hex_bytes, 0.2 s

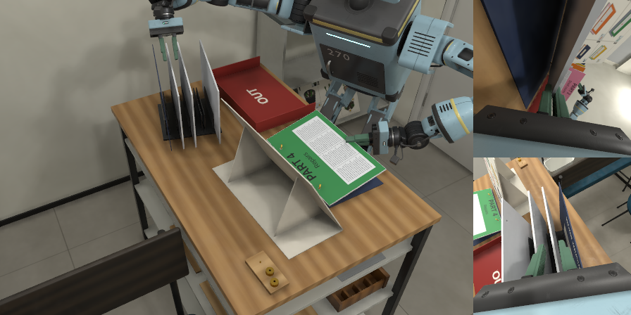R -221 760 1361, 14 80 -59, -98 0 -22, 27. L 372 957 1157, -97 21 11, -22 -97 -12, 5. Base. Camera 1020, 0 66 75, 100 0 0

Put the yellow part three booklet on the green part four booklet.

7838038A4800800800C248008008008037FF7F597D800800800
